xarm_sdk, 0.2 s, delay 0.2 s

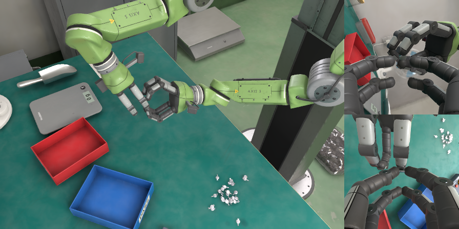R 543 -90 190, -32 28 -91, 6 96 28, 6, tips 18 -10 147, 18 12 147, -18 6 146, -18 -6 146. L 521 -106 184, 96 -20 18, -23 -26 94, 19, tips 18 18 131, 18 -17 131, -18 -17 131, -18 17 131. Camera 751 452 834, -33 -56 -76, -86 50 0
right.set_servo_cartesian([543.4, -89.8, 189.7, 162.9, -18.7, -177.8])
right.set_gripper_position(43)
right.move_thumb(18.4, -10.0, 146.8)
right.move_index(18.4, 12.3, 146.6)
right.move_middle(-18.4, 6.1, 145.9)
right.move_ring(-18.4, -6.1, 145.9)
left.set_servo_cartesian([520.7, -106.4, 183.7, 79.2, -16.9, 81.6])
left.set_gripper_position(131)
left.move_thumb(18.4, 18.2, 131.0)
left.move_index(18.4, -17.2, 131.0)
left.move_middle(-18.4, -17.2, 130.8)
left.move_ring(-18.4, 17.5, 130.5)

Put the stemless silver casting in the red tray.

right.set_servo_cartesian([586.9, -110.3, 194.0, 166.7, -11.7, -180.1])
right.set_gripper_position(0)
right.move_thumb(18.4, -3.5, 144.5)
right.move_index(18.4, 3.5, 142.8)
right.move_middle(-18.4, -0.7, 143.2)
right.move_ring(-18.4, 0.7, 143.2)
left.set_servo_cartesian([490.0, -100.7, 186.5, 79.2, -16.9, 81.6])
left.set_gripper_position(130)
left.move_thumb(18.4, 18.1, 131.0)
left.move_index(18.4, -17.4, 131.0)
left.move_middle(-18.4, -17.5, 130.9)
left.move_ring(-18.4, 17.0, 130.9)
